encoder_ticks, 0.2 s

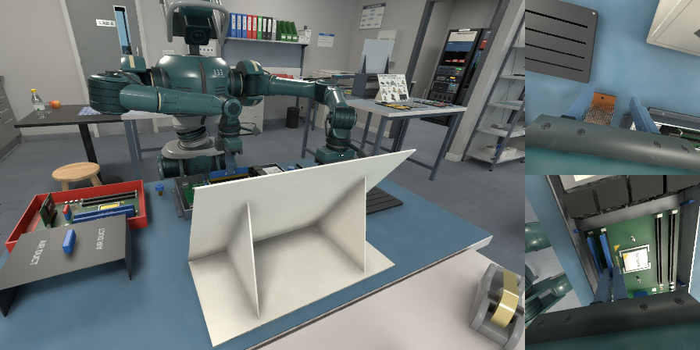R joints 93 12 -98 107 -89 82 5, 349 26 60, 0 0 -100, 100 0 0, 5. L joints 91 45 -97 78 -88 84 33, 542 289 56, -1 0 -100, 0 -100 0, 63. Torso joints 400. Base. Camera 1068 -214 419, -80 40 -44, 43 90 5
3109,2181,932,3267,1037,2979,2108,5,3079,2560,947,2936,1048,3009,2421,63,400,0,0,2048

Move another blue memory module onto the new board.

3104,2176,925,3263,1030,2978,2110,0,3079,2561,947,2937,1049,3008,2421,63,400,0,0,2048
